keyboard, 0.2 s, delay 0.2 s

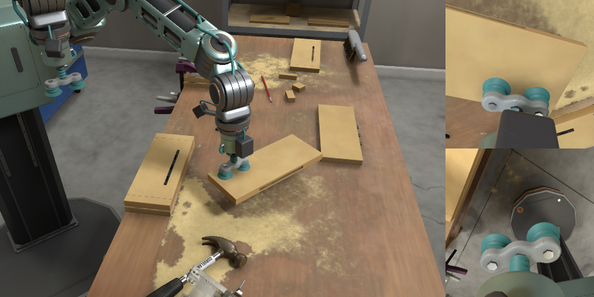R -313 408 734, 0 100 0, -80 0 -59, 40. L 25 577 684, 4 100 -7, -80 -1 -60, 0. Camera 642, 0 60 80, 100 0 0

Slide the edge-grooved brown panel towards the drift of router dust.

L> a17 f6 s2 q8
